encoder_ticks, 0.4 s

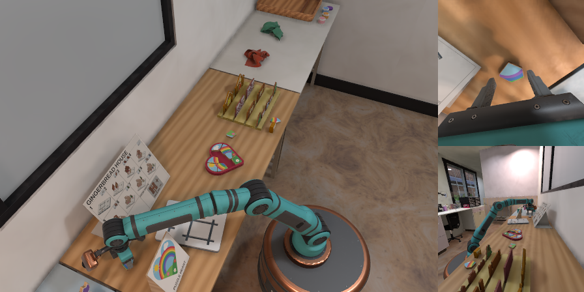R joints -25 34 58 0 88 -16, 894 395 46, 0 0 -100, -66 75 0, 67. Base. Camera 454 975 1453, 7 -66 -75, -99 -12 1
1759,2432,2710,2046,3047,1867,67,0,0,2048

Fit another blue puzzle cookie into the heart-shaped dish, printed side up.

1760,2429,2731,2046,3028,1867,67,0,0,2048
